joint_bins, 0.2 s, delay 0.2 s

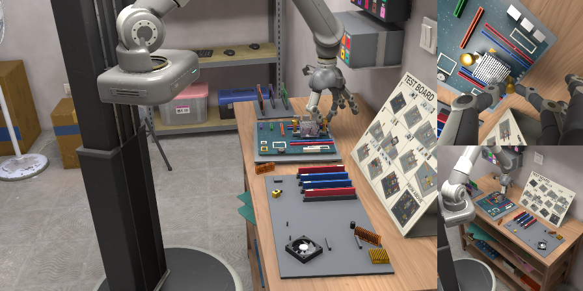R joints -39 47 -8 100 1 38 -37, 526 301 92, 0 0 -100, 63 78 0, 15, tips 0 -20 175, 30 110 168, 0 18 177, -30 109 168. Torso joints 879. Base. Camera 713 -1104 717, -33 83 -46, 94 34 -7

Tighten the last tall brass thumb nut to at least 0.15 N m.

116 131 112 128 148 131 178 1 128 128 128 128 125 130 128 128 128 128 124 129 128 128 128 128
